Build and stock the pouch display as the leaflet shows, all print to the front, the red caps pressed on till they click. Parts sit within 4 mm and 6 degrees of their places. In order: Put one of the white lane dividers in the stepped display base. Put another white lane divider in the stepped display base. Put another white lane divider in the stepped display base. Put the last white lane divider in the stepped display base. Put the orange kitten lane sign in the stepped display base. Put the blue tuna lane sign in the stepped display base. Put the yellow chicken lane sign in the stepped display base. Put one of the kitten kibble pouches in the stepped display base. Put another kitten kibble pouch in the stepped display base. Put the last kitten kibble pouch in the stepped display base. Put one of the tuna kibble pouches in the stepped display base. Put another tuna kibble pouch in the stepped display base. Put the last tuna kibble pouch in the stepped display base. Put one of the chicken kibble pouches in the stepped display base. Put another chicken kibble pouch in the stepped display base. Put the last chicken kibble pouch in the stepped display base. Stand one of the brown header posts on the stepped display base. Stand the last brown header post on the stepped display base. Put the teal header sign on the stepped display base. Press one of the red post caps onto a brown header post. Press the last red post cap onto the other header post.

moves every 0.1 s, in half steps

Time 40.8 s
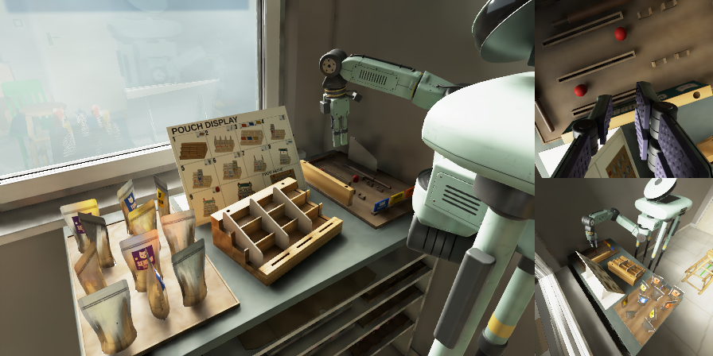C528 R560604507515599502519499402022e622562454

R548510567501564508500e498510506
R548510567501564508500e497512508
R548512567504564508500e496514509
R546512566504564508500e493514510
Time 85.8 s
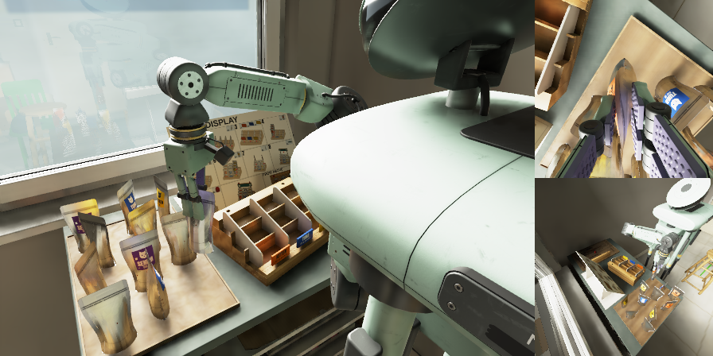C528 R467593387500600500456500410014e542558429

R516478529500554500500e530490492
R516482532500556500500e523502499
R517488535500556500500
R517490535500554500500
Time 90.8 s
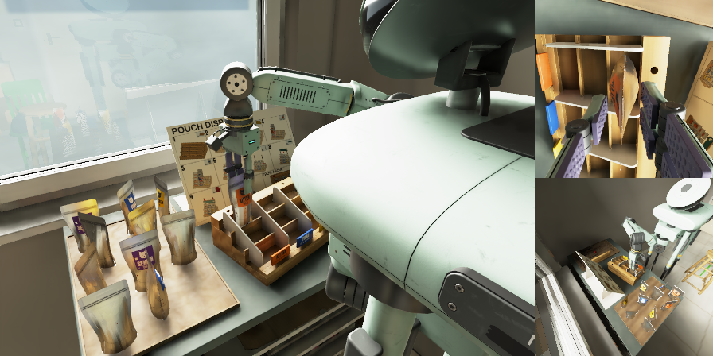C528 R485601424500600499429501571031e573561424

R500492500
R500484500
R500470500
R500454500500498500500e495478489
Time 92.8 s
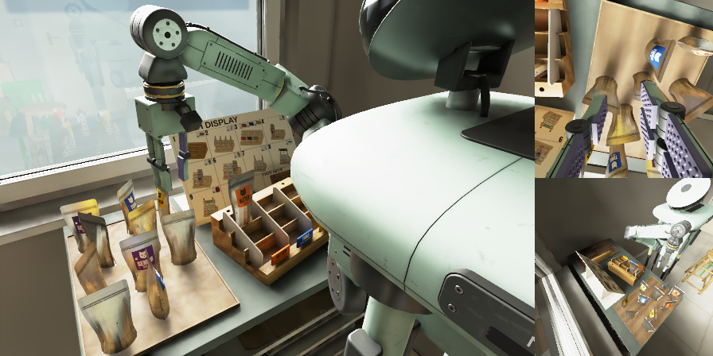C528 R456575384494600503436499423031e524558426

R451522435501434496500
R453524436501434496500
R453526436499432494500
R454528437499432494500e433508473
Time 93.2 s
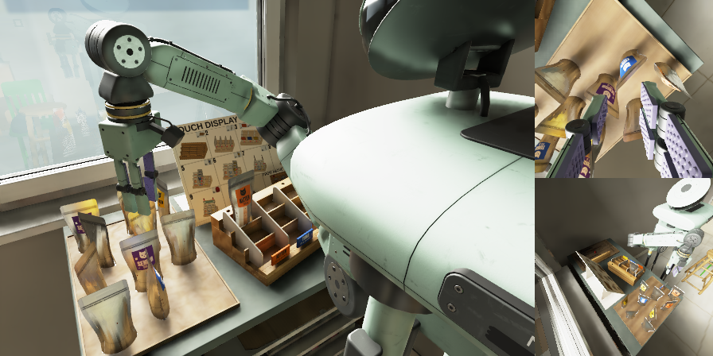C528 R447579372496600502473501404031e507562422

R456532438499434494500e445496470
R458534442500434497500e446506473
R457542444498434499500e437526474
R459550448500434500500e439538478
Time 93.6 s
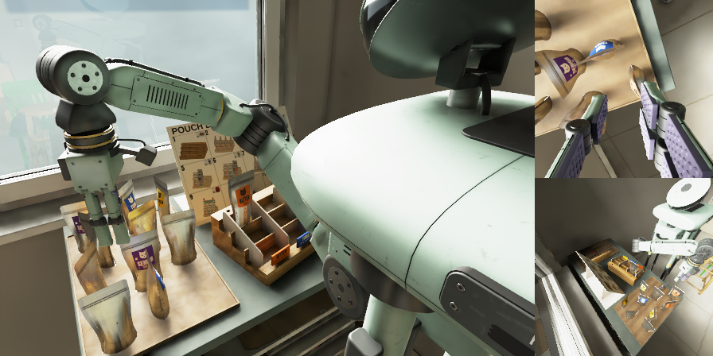C528 R437587358500600500526500403031e495564416

R464560451499436502500e459524482
R472566460499444502500e475518490
R483560475499462502500e484522498
R491544489499482502500e490522503
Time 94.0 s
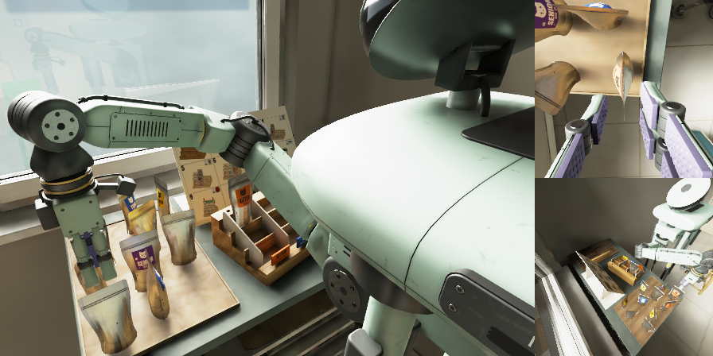C528 R431599350500600500560500420031e488569413

R497524498
hold
hold
hold
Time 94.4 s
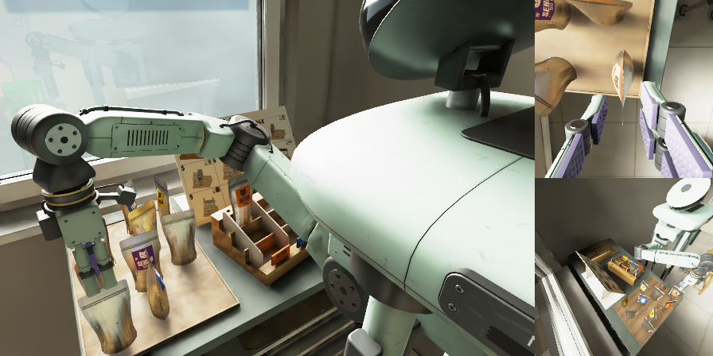C528 R431602350500600500562500422031e487570414

Re507484498
Re521458495
Re530442492
Re534436488
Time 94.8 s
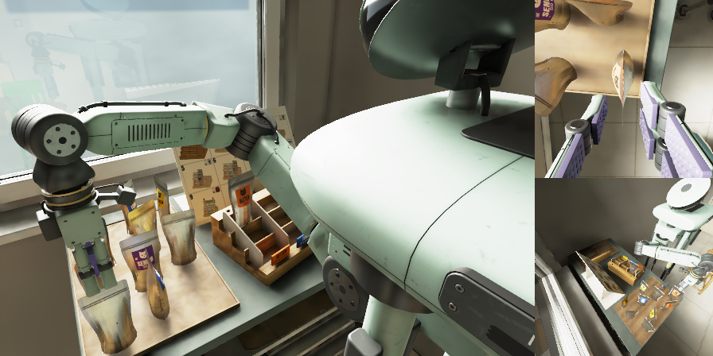C528 R431602350500600500562500421031e491564414

R500500500500500500500e532438484
Re531440481
Re523458485
hold
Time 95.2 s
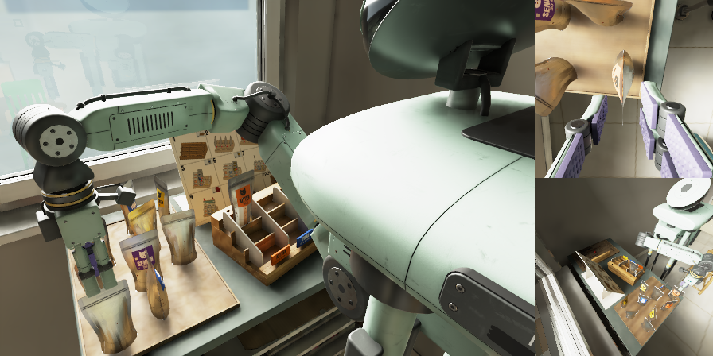C528 R431602350500600500562500421031e497552410

hold
R500502500
R500514500e491520509
R502528501e481542519
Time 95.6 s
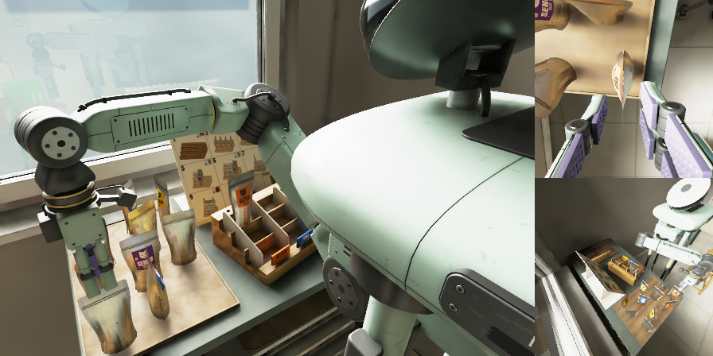C528 R431604350500600500562500421031e497553411

R500546503e473566527
R500558503e477562525
R500562500
R500556500
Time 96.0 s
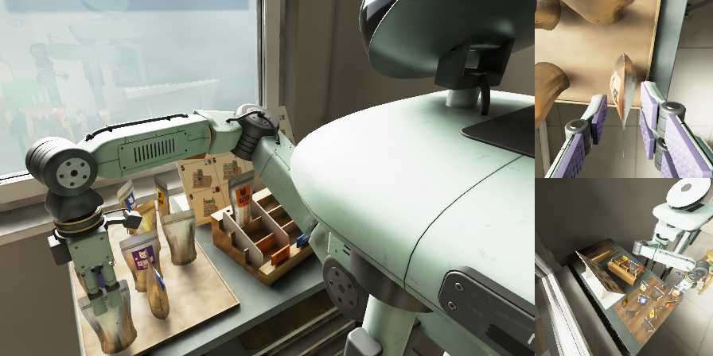C528 R431615350500600500562500421031e493565415

R500542500
R500528500
R500514500
hold
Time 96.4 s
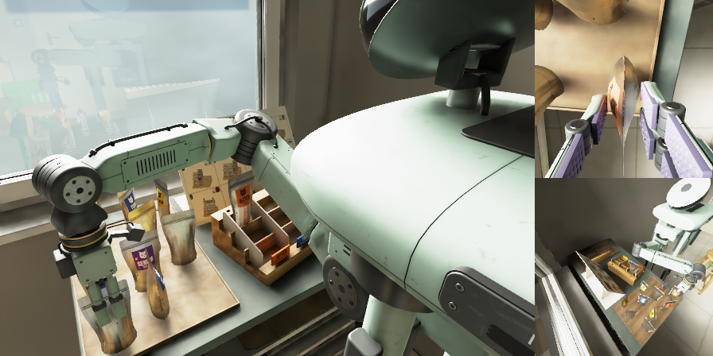C528 R431621350500600500562500421031e492568417

hold
R500500500500500500482
hold
hold
hold
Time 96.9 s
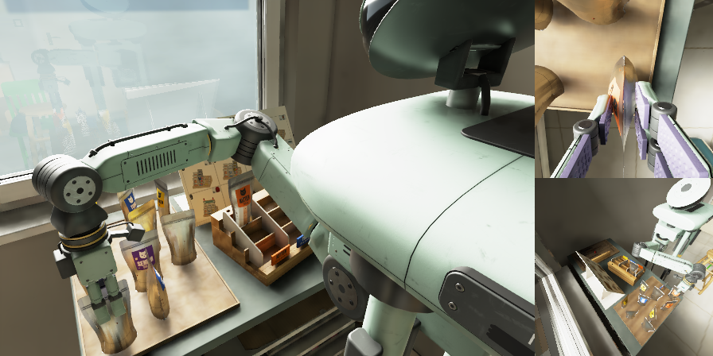C528 R431621350500600500562500421018e492568417

hold
hold
hold
hold
R500492500
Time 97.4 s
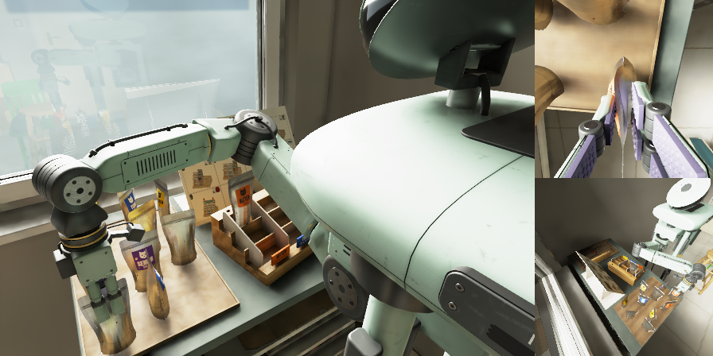C528 R431621350500600500562500421014e492568417

R500480500500502500500
R500452500500512500500e496496495
R500430500500526500500e496492492
R500418500500540500500e503470485
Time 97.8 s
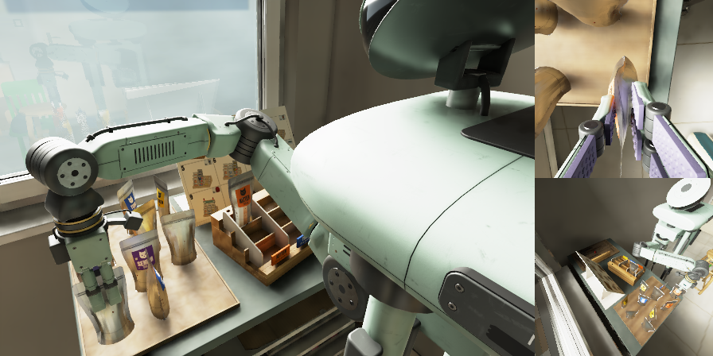C528 R431614350500600500557500418014e492567416

R503422500500550500500e509456481
R503424502500554500500e503470485
R504426505500556500500e502476487
R510430510500556500500e514466488
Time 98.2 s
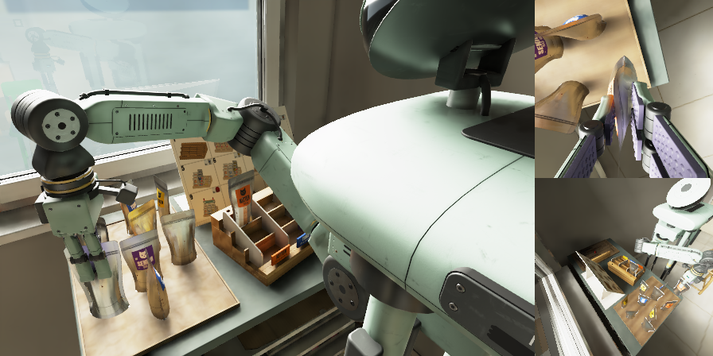C528 R432596351499600500521500402014e493560413

R517432517500556500500e521470495
R529436528500556500500e526480504
R534446535498554499500e536482512
R541456542500556497500
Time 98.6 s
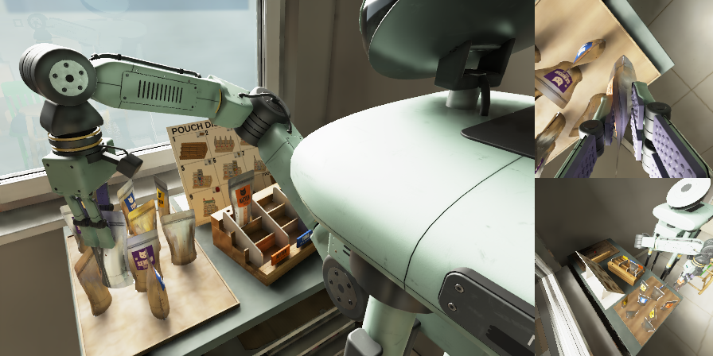C528 R437583356499600500481499402014e499555413

R545466547501556498500
R550476551501558498500e557496527
R551486552500556500500e555508533
R552492555500556500500
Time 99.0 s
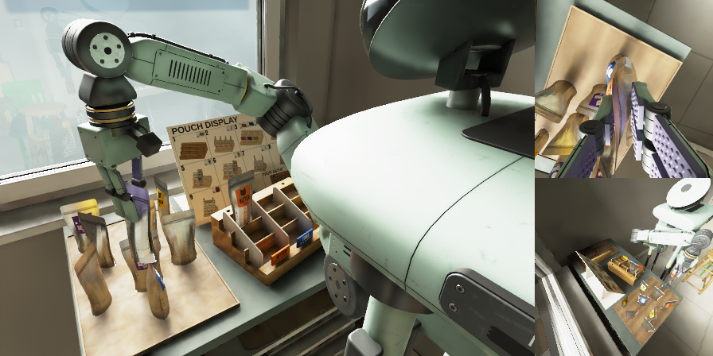C528 R446578366499600500444499417014e510553419

R552496555500554500500
R553500553500554497500
R552506555500556497500
R553508553500556497500
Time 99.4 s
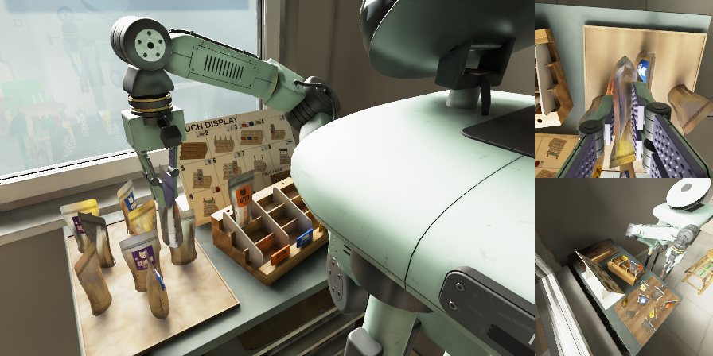C528 R457578377499600500417499445014e526552423

R553510553500556500500
R551510552500556500500
R551512552500556500500e583496498
R553514553501556498500e577504499
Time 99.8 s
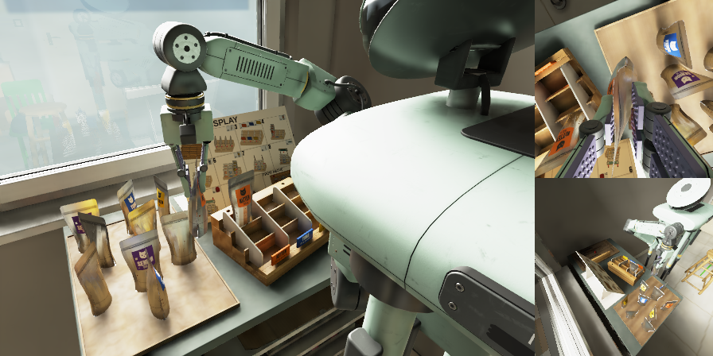C528 R467580388499600500402499482014e544552425

R551516552501554498500e562524510
R550518554498554499500e560528509
R548518553498556499500
R550518551500556500500
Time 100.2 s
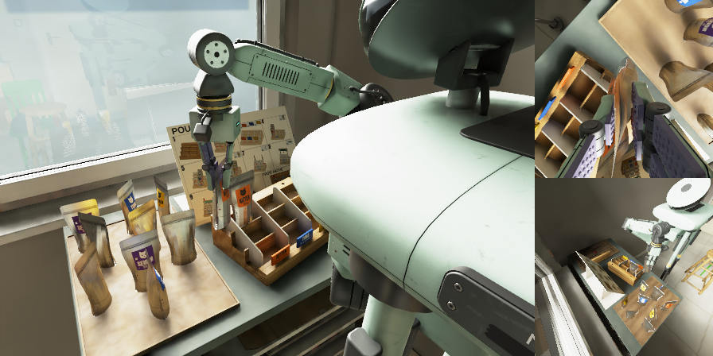C528 R478584399499600500402500522014e558556426

R550520551500556500500
R550524551500554500500
R550528551501554498500
R547540547501548498500
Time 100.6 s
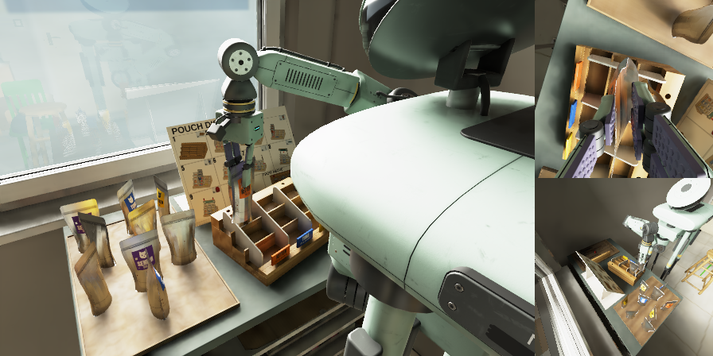C528 R488589410499600500418499557014e572558423

R541548542500536500500
R524546528500520500500
R511536513
R502520501
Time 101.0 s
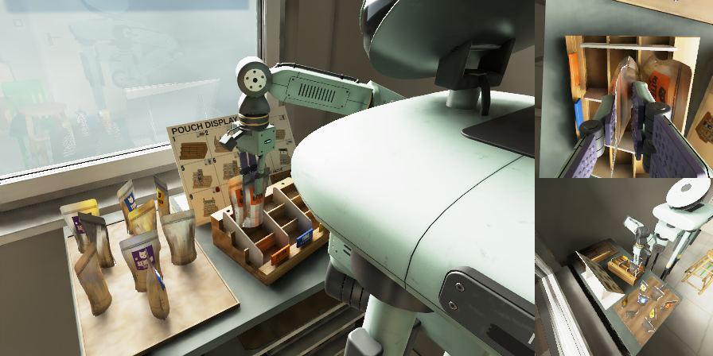C528 R494598416500600500429500571014e580562421

R500506500500500500500
hold
hold
hold
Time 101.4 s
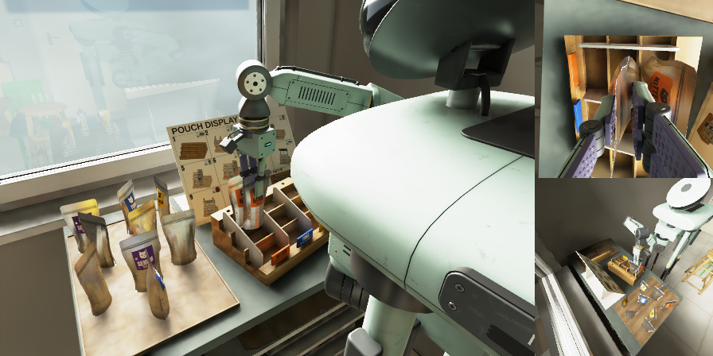C528 R494599416500600500429500571014e580563421

hold
hold
R500510500498496496500
R500522500496494495500
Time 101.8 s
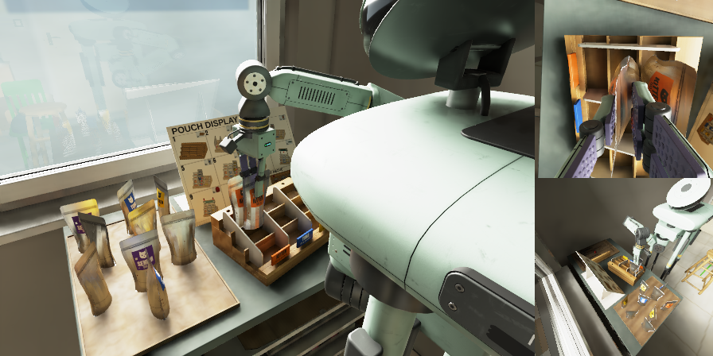C528 R494599416500600500429501570014e580563422

R500534500495494494500
R500538500496494495500
R500540500
R500534500
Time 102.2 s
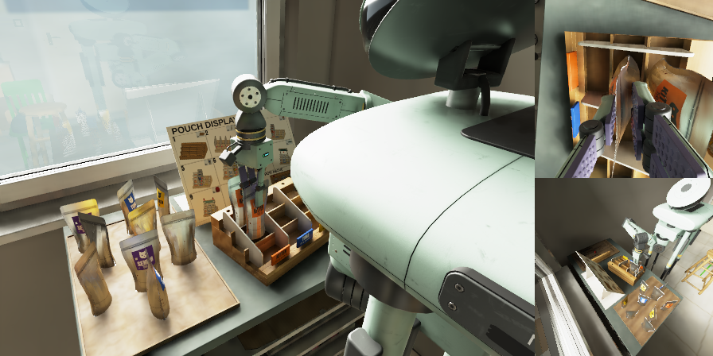C528 R493607416504600497426505567014e579566424

R500526500
R501516498500500500517
R500508500
hold
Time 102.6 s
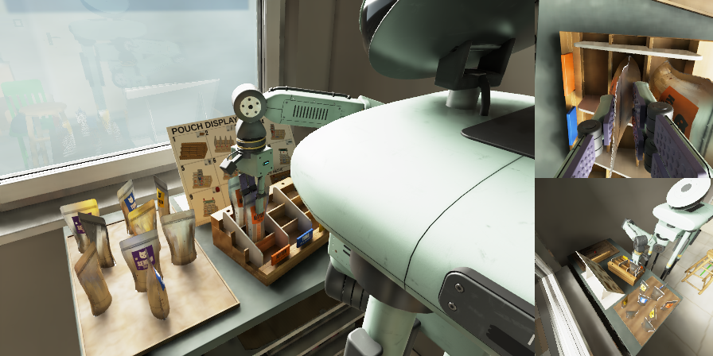C528 R494610416504600497426505567016e579568425

hold
hold
hold
R500498500
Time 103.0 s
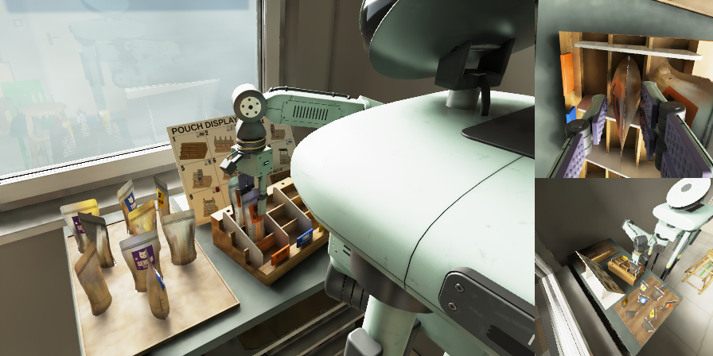C528 R494611416504600497426505567031e579568425

R500492500502502501500
R500484500504506505500e511486488
R500482500505508506500
R501484498504508505500
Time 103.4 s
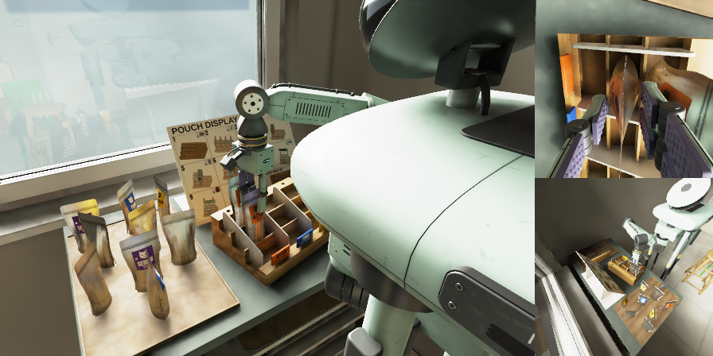C528 R494608416501600499428502570031e581566423

R500490500
R500496500
hold
hold
hold
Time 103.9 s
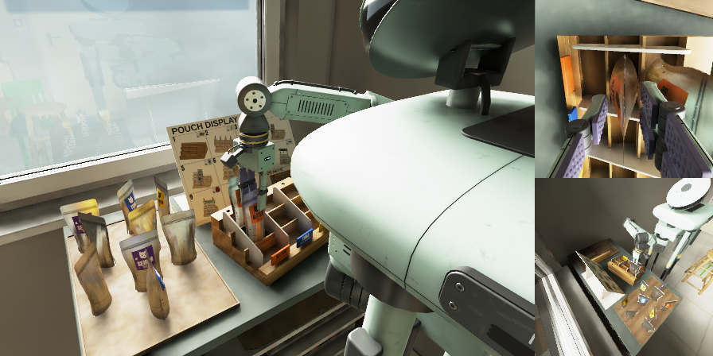C528 R494607416500600500430500571031e581565422

R500494500
R500484500
R500470500
R498452499
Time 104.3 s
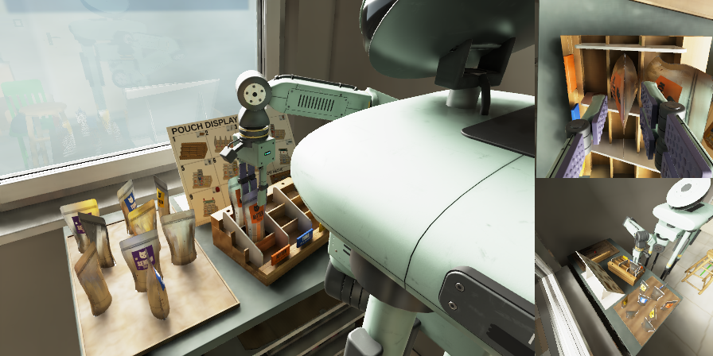C528 R494602416500600500430500571031e581564422

R492428497
R480410493500502500500
R458408487500506500500
R434420479500506500500
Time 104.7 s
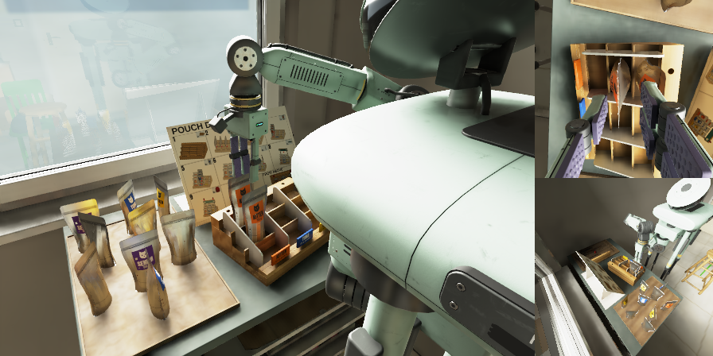C528 R488585414500600500431500573031e575556420

R413446474500506500500e402464513
R401470470500506500500e394478517
R395490468500506500500e393480511
R392502465502506501500e392486505
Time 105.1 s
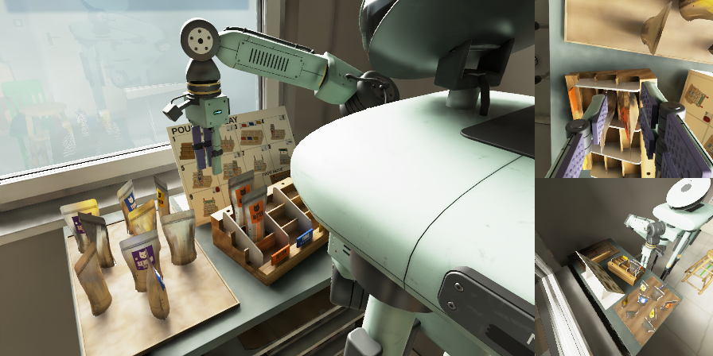C528 R468579407501600499434501575031e554549422

R392512465502506501500e393498508
R393520467500508503500e393506504
R393524467499508502500e397506499
R393528467500506503500e398508490
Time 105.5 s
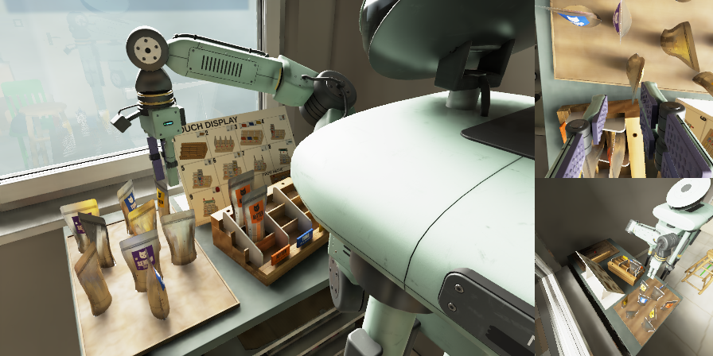C528 R447583400501600499438501578031e532549422

R395530468500506503500e394520492
R396532469502506501500e394536492
R396534469502506501500
R396536466500506503500
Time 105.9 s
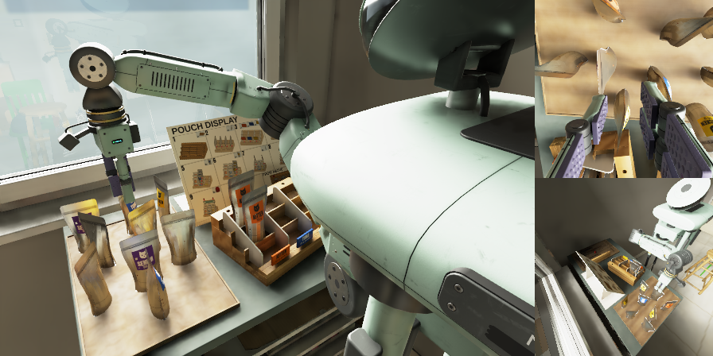C528 R426589393501600500441501581031e510554419

R398534467500506503500
R398536467500506503500
R402538471500506503500e417520454
R413540474500506503500
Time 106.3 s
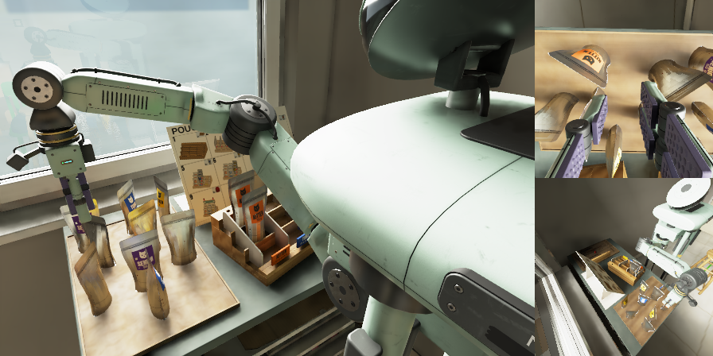C528 R406596387501600499445501583031e491559410

R437534481
R463526490
R482516497
hold
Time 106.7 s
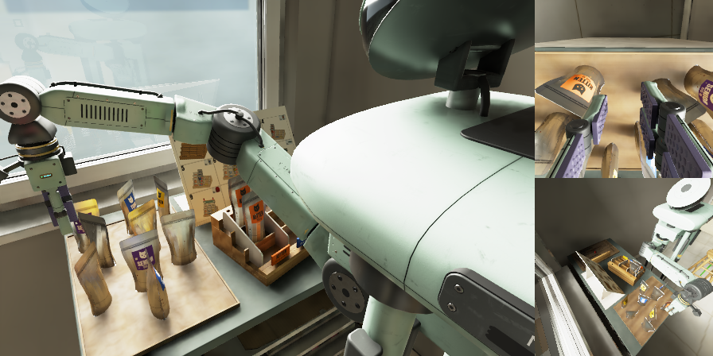C528 R399600385500600500445500584031e484562406

hold
hold
R505500496500492500500
R510500490500482500500
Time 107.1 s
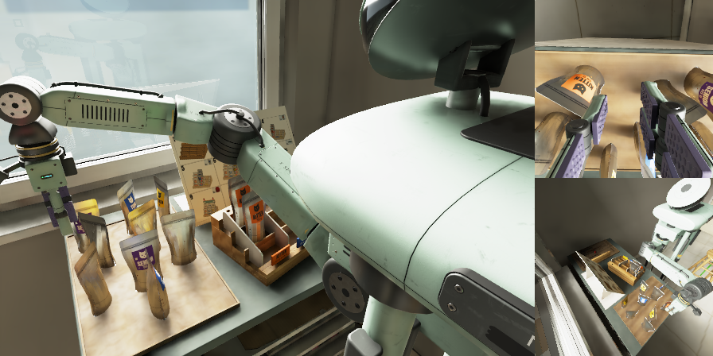C528 R399600384500600500442500582031e484562406

R516502485500466500500
R523504479500452500500
R525504476500442500500e512500514
R526504474500436500500e513500512
